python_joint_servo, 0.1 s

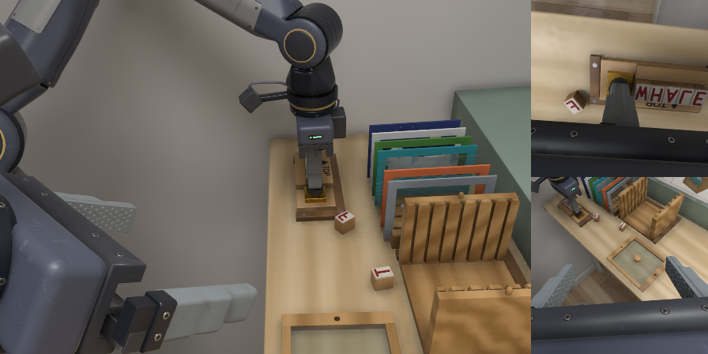R joints -25 -18 -16 125 17 38 126, 377 -138 269, 53 58 -62, 72 -69 -4, 110. L joints 24 39 32 91 -45 64 -156, 506 245 49, 0 -1 -100, 4 100 -1, 0. Torso joints 458. Camera 451 -374 488, -3 82 -57, 100 -2 -8
right.servo_j([-0.428, -0.311, -0.282, 2.178, 0.301, 0.661, 2.192])
right.gripper.move(0.110)
left.servo_j([0.416, 0.675, 0.565, 1.594, -0.780, 1.117, -2.717])
left.gripper.move(0.000)
torso.move(0.458)

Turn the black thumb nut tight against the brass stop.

right.servo_j([-0.427, -0.311, -0.282, 2.178, 0.300, 0.662, 2.193])
left.servo_j([0.415, 0.672, 0.567, 1.594, -0.779, 1.122, -2.726])
left.gripper.move(0.034)
